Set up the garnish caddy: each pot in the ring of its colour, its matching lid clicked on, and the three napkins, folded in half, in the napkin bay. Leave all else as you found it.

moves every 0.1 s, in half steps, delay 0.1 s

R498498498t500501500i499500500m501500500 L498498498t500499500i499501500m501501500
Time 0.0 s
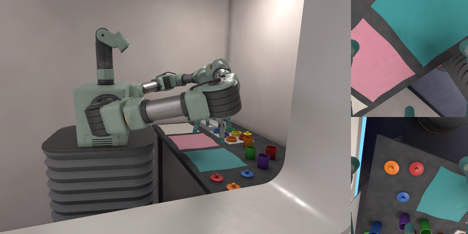C514 R538572475500600500487500599142t500418647i571541647m429541647e528526407 L538583568500600500513500401142t500582647i571459647m429459647e485537613

Rt500509500i492496500m508496500 L494496501500494500500t500491500i492505500m508505500
R495496497t500512500i490494500m510494500 L490496503500488500500t500488500i490506500m510506500
R493494497t500511500i491494500m509494500 L481496509500476500500t500489500i490506500m510506500
R493492495t500508499i491495499m509495499 L474496514500464500500t500492500i491505500m509505500
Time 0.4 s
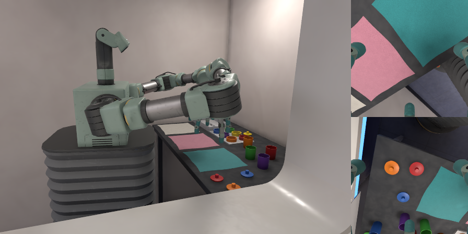C514 R538572475500600500487500599128t500428647i562536647m438536647e528526407 L538583569500600500517500401128t500572647i562464647m438464647e485537613

R491490495t500506500i491495500m509495500 L468496517500454500500t500494500i490505500m510505500
R491490493t500505500i491495500m509495500 L466494519500450500500t500495500i490505500m510505500
R491490493t500506500i490494500m510494500 L466494519500450500500t500495500i490505500m510505500
R491492493t500507500i490494500m510494500 L466494519500450500500t500493500i491506500m509506500
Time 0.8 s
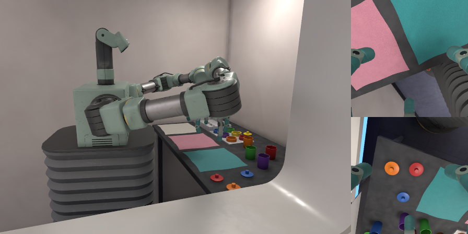C514 R537570475500600500487500599107t500436647i552530647m448530647e527525407 L533582572500600500541500409106t500564647i551470647m449470647e481538616

R491492493t500508500i490494500m510494500 L468494519500450500500t500492500i496502500m504502500
R493492493t500508500i490494500m510494500 L468494519500450500500t500492500i496503500m504503500
R493490493t500508500i490494500m510494500 L466494519500450500500t500492500
R493490493t500508500i490494500m510494500 L466494519500450500500t500499500i494504500m506504500
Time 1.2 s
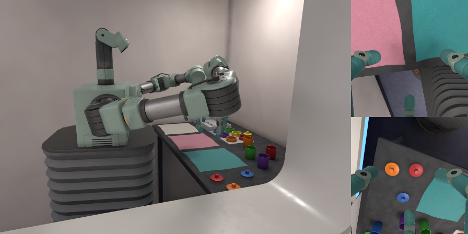C514 R536569474500600500487500599083t500445647i540523647m460523647e527525406 L528582576500600500565500424090t500555647i545474647m455474647e476540619

R491490493t500508500i489494500m511494500 L466494519500450500500t500489499i480511496m520511496
R491492493t500511500i489494500m511494500 L466494517500450502500t500497500i500500499m500500499
R491492495t500512500i495497500m505497500 L466494517500450502500t500489499i492504499m508504499
R493492495t500512500i495497500m505497500 L466496519502450500500t500502500i510494501m490494501
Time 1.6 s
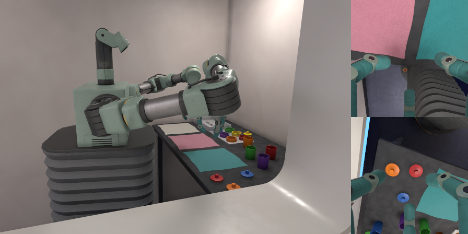C514 R535568473500600500487500599057t500456647i528516647m472516647e527524405 L523581579500600499584500446070t500548647i535480645m465480645e471541622

R493490493t500512500i497498500m503498500 L466496519502450500500t500503500i507496501m493496501
R491490493t500503499i494496498m506496498 L466494519500450500500
R491490493t500512496i482490493m518490493 L466494519500450500500
R491490493t500502499i497499499m503499499 L466494519500450500500
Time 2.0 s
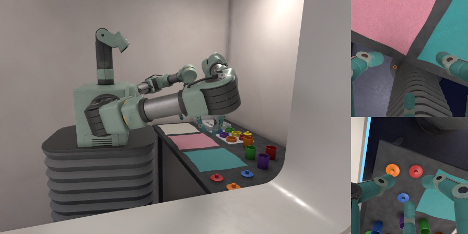C514 R534567473500600500487500599041t500468646i523513646m477513646e526523404 L518581583500600500596500472083t500550647i542475647m458475647e466542625

R491490493t500510498i491495497m509495497 L466494519500450500500
R491492493t500499502i509505503m491505503 L466494517500450500500
R491492493 L466494517500450500500
R491492493 L466494517500450500500
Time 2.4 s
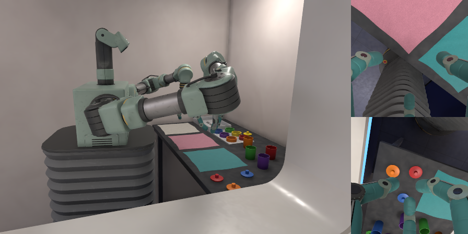C514 R533566472500600500487500599029t500474645i518511645m482511645e526522404 L512580586500600500600500501084t500550647i543475647m457475647e460543627

R493490493 L468494519500450500500
R493490493 L466494519500450502500
R493490493 L466496519500450502500
R491492493 L466494519500450500500
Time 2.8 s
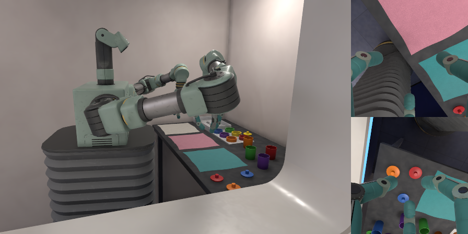C514 R532565471500600500487500599039t500472646i524514646m476514646e525522403 L507580590500600500596500530084t500550647i543475647m457475647e454544629

R491492493 L466496519500450500500
R491492493 L466494517500450500500
R493490493 L466494517500450500500
R493490493 L468494517500450500500
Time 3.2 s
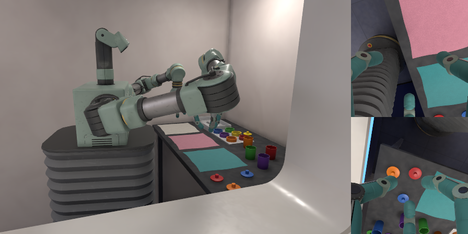C514 R531564471500600500487500599039t500472646i524514646m476514646e525521403 L502580593500600500583500556084t500550647i543475647m457475647e448545631

R493490493 L468494519500450500500
R491492493 L466494519500450502500
R491492493 L466494519500450500500
R491492493 L466496519502450500500
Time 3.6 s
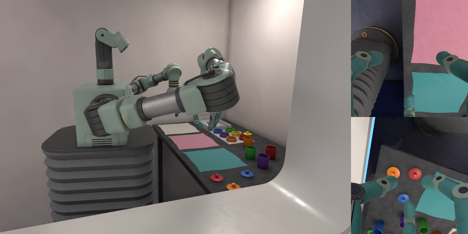C514 R530562470500600500487500599039t500472646i524514646m476514646e524520402 L497579597500600499564500577084t500550647i543475647m457475647e442545632

R491490493 L466496517502450500500
R491490493 L466494519500450500500
R491490493 L466494517500450500500
R493492493 L466494519500450500500
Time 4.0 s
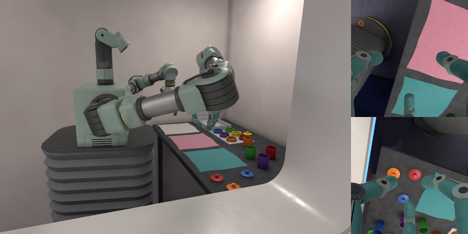C514 R529561469500600500487500599039t500472646i524514646m476514646e524520401 L492579601500600500539500592084t500550647i543475647m457475647e435545632

R493492493 L466494519500450500500
R493492493 L466494519500450502500
R491490493 L466494519500450500500
R491490493 L466494517500450500500
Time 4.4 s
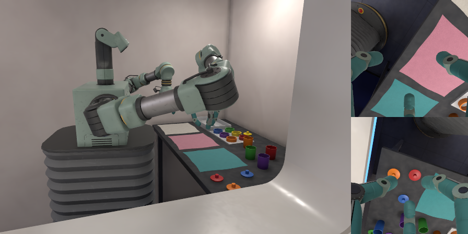C514 R528560469500600500487500599039t500472646i524514646m476514646e524519401 L487578604500600500511500599084t500550647i543475647m457475647e428544633

R491490493 L466494517500450500500
R491492493 L466496519500450500500
R493492493 L468496519500450500500
R493492493 L468496519500450500500
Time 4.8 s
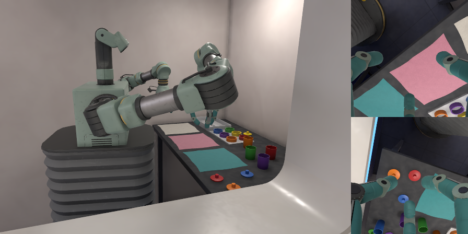C514 R527559468500600500487500599039t500472646i524514646m476514646e523518400 L481578608500600500482500598084t500550647i543475647m457475647e421543632

R493490493 L468494519500450500500
R491490493 L466494517500450500500
R491492493 L466494517500450500500
R491492493 L466494517500450500500
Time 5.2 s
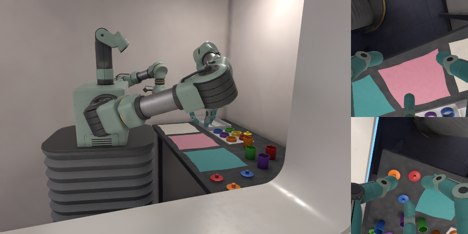C514 R526558467500600500487500599039t500472646i524514646m476514646e523518400 L476577611500600500455501589084t500550647i543475647m457475647e414542631

R493492493 L470494517500454500500
R493492495 L474494514500462500500
L483496509500474500500
hold
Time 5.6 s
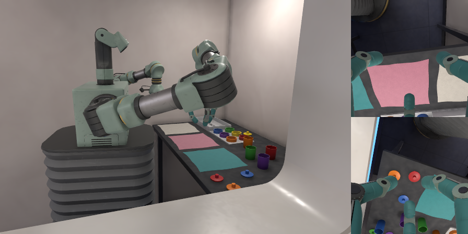C514 R525557467500600500487500599039t500472646i524514646m476514646e522517399 L472577614500600499434501575084t500550647i543475647m457475647e408541630

hold
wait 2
R497498496
L495496497
R495496493 L495494495
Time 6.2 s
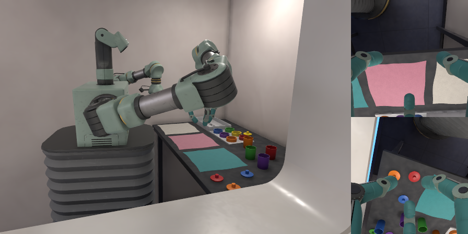C514 R525557467500600500487500599039t500472646i524514646m476514646e522517399 L471577615500600499431501572084t500550647i543475647m457475647e406541630

hold
hold
hold
hold
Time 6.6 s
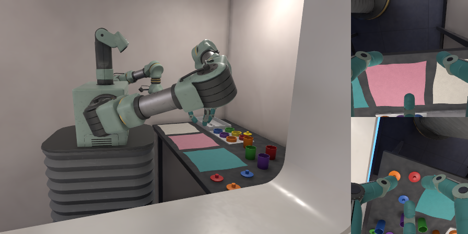C514 R525557466500600500487500599039t500472646i524514646m476514646e522517399 L471576614500600499431501572084t500550647i543475647m457475647e406541630

B501501497
B502506486
B505512469
B509518453
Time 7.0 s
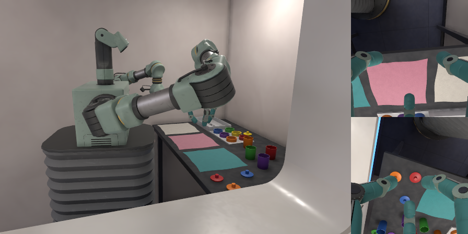C514 R524557464500600500490500600039t500472646i524514646m476514646e521517398 L475576614500600500433501574084t500550647i543475647m457475647e409541631

B511523442
L503500504500500502500 B512526435
B513527432
B513525434
